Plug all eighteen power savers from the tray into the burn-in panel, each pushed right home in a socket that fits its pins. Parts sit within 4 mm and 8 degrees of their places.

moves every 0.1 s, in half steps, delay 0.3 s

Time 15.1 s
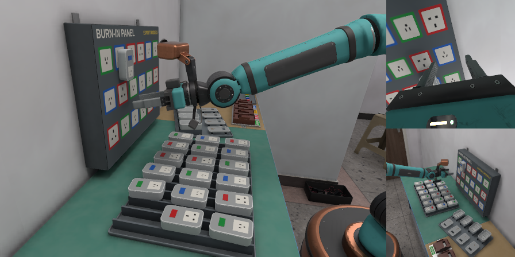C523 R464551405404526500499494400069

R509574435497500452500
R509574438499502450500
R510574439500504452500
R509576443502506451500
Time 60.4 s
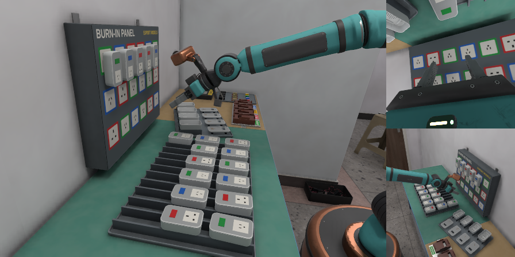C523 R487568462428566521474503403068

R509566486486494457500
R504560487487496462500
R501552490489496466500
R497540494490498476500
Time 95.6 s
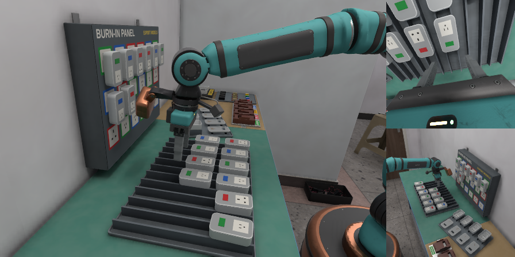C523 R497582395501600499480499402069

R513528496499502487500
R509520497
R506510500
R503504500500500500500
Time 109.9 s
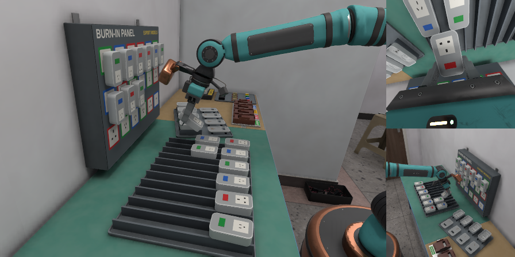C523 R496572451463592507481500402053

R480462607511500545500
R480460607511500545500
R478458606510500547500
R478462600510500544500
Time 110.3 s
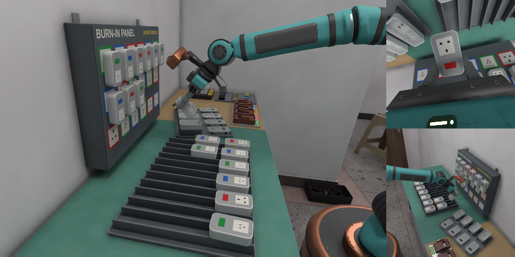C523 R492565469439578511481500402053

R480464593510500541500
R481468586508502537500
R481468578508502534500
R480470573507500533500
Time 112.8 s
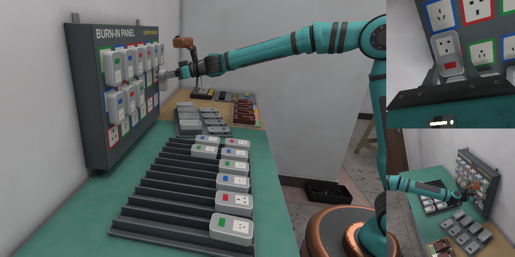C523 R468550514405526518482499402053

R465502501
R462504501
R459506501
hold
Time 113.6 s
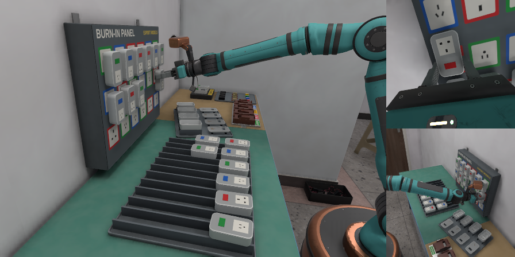C523 R465550515405526518481499402053

R501496499501498501515
hold
hold
R506492497
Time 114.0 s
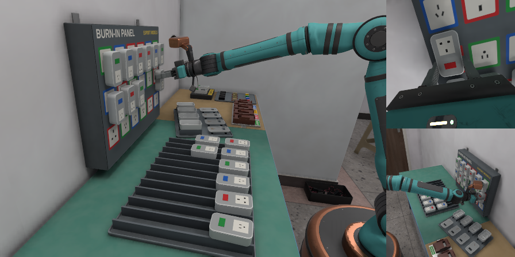C523 R465550514405526518481499402066

R509494497
R516496496
R531496492499500499500
R551500480499500493500
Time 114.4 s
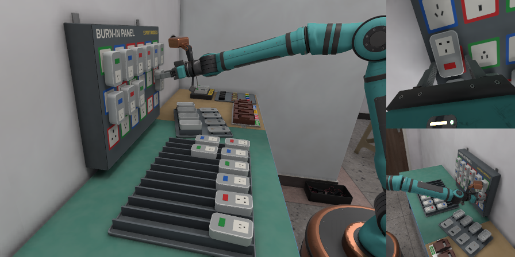C523 R465550514405526518482500402068

R565506469497500486500
R564512457494500477500
R554518449493500470500
R541522442492500466500
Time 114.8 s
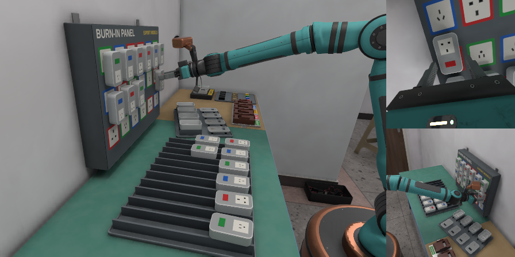C523 R474551511406530517482500402068

R537526438493500465500
R537526435492500463500
R537530427490500459500
R539534420492500455500
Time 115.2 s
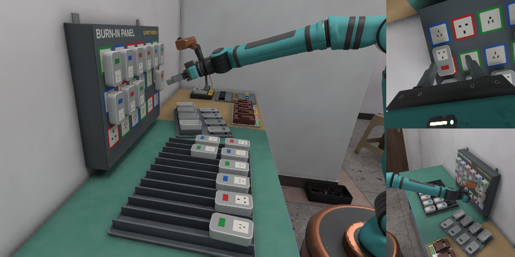C523 R480555503413546516482499402068

R539534414492502452500
R539536411490502450500
R539534411489502452500
R539534411489500452500
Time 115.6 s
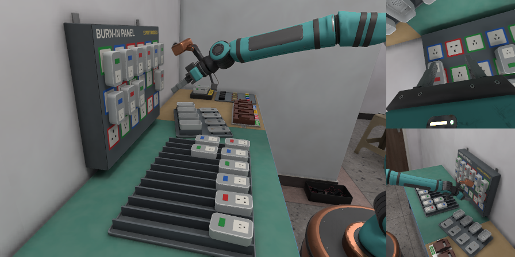C523 R487561490427567513482499402068

R537532410489500452500
R534532410489500452500
R533534408489500452500
R533534408489500452500
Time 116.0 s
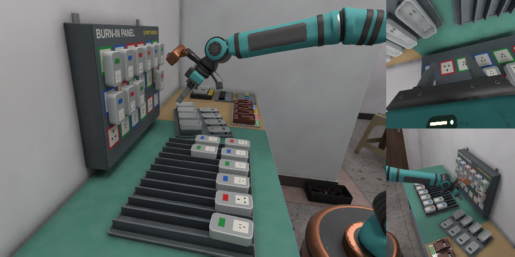C523 R493567475449586510481499402068

R534534410489500452500
R536536408489500452500
R534536410489500452500
R534538410489500452500
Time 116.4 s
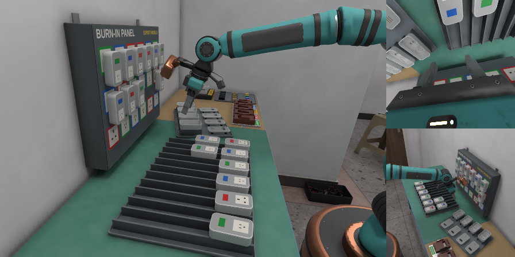C523 R500574458479598504480500402068

R533540411488500453500
R530542417489498455500
R527540428490500462500
R522538442492498469500
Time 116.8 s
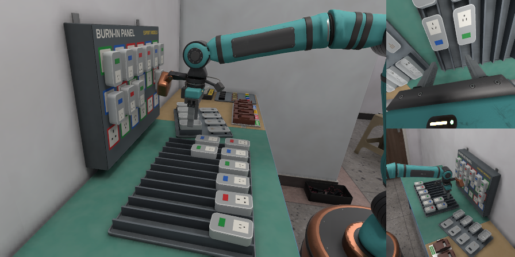C523 R506581443507600499479501402068

R516534459493500482500
R510528473496500490500
R506522486
R504514493499500499500
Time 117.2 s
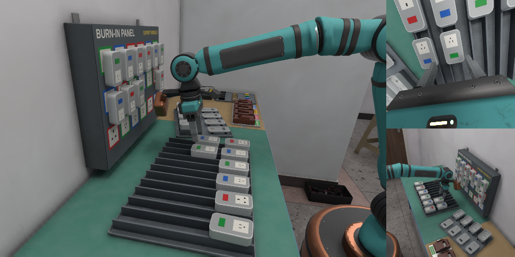C523 R509588434524597496480500402068

hold
hold
R501498499
hold
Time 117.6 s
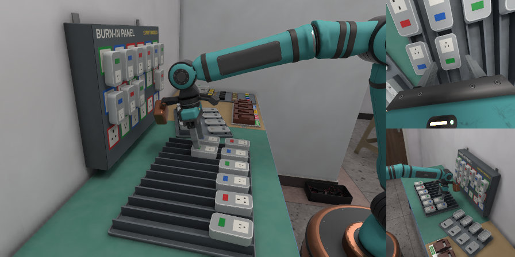C523 R510591433525597495480500402068

hold
R503506500
R504516501
R504530501
R504538501
R503538500
R503530500
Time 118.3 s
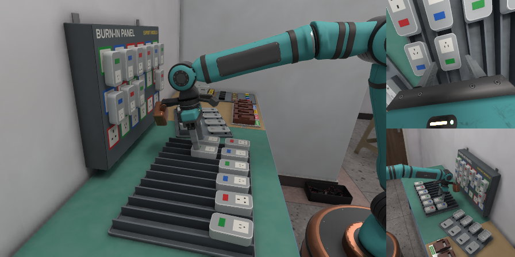C523 R510593433525597495480500402068

R501518499
hold
hold
hold
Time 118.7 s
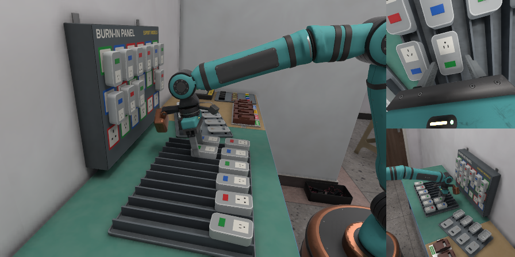C523 R510599433525597495480500402068

R503496500500500500479
hold
hold
hold
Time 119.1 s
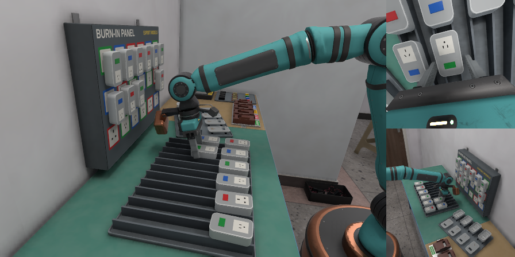C523 R510600433525597495480500402066

R501490499
R501478499
R499460499503500506500
R497442500504500516500
R493430507507500527500
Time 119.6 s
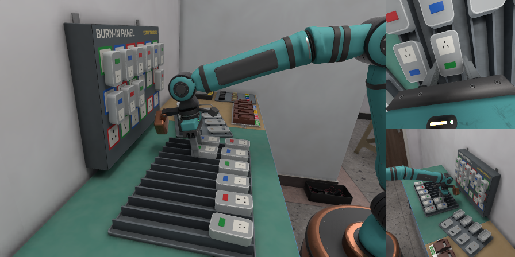C523 R510599434525597495480500402053

R487426521507500538500
R480432537510500544500
R474438551510500547500
R470444558511500548500
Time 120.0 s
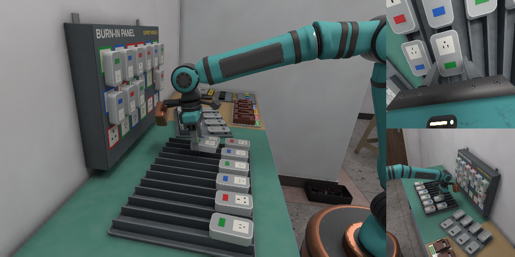C523 R509590434516599497480500402053

R469448565511500548500
R467450566511500548500
R467452569512500547500
R467452572512500547500
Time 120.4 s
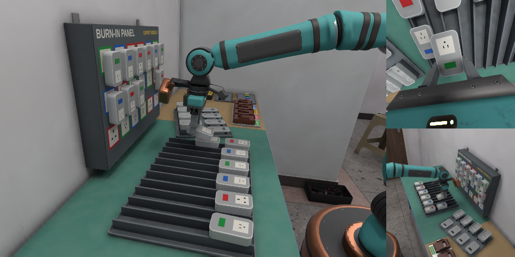C523 R504580443488599502480499402053

R467454572512500547500
R467456572511500548500
R468456571511498548500
R467458572511498548500
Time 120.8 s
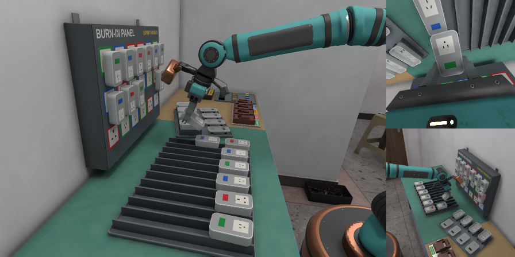C523 R498572455462592508480500402053

R466456571510500547500
R464456569510500547500
R464456569510500547500
R466458565511500545500
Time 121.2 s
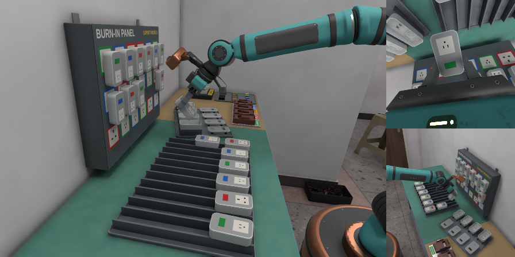C523 R491565467438577512481500402053

R469462559510500541500
R471466551508500537500
R476470544507500530500
R477474537507500527500
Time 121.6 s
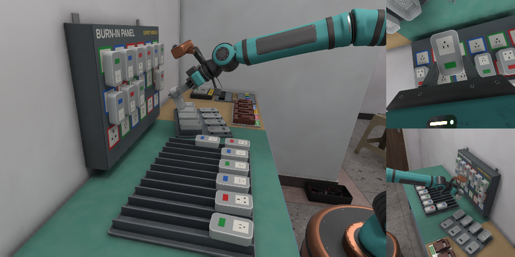C523 R485558478419557515482499402053

R476476532507500524500
R474478531506500525500
R470478530506500523500
R466478528504500521500
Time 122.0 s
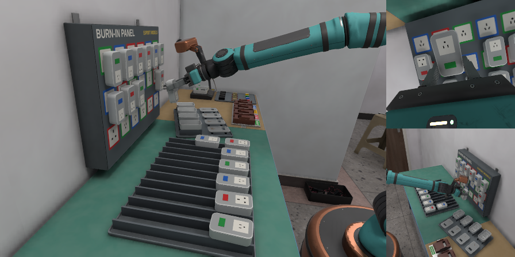C523 R480554486411542516482500402053

R463482522504500516500
R465488518503500511500
R472490508
R479494504
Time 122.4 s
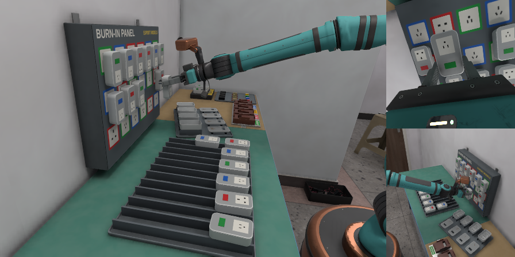C523 R474551491406529517482500402053

R486494500
hold
hold
hold
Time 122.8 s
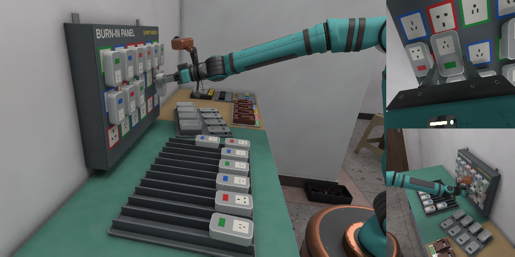C523 R469550493405526518482500402053

R500496500
R496496501499500501500
R489496503
R483496503
R477498503
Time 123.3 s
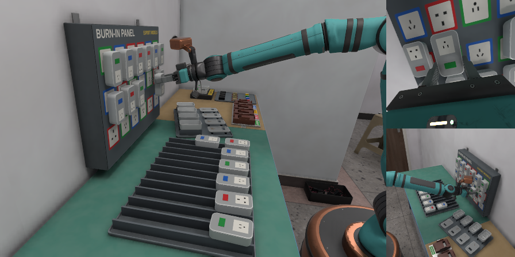C523 R468550493405526518482500402053

R472498503
R467500504
R465500504
R466502503
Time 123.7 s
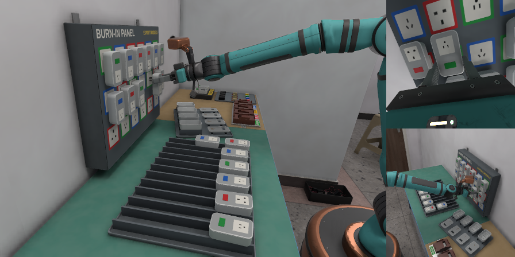C523 R465550494405526518482500402053

R466504503
R463504503
R463506503
hold
